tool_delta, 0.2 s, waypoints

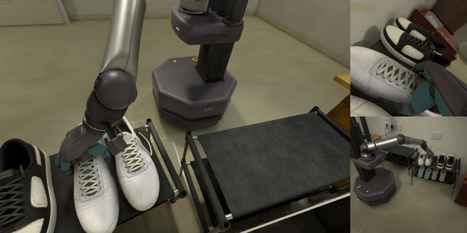R -201 413 189, 0 100 0, -90 0 -43, 67, tips 16 7 125, 21 90 125, 4 89 125, -13 87 122, -27 88 109. Camera 825, 4 74 67, 100 -5 0

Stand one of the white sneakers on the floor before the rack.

R488500461500500500486t500529496i500483499m500492499r500494500l500500500
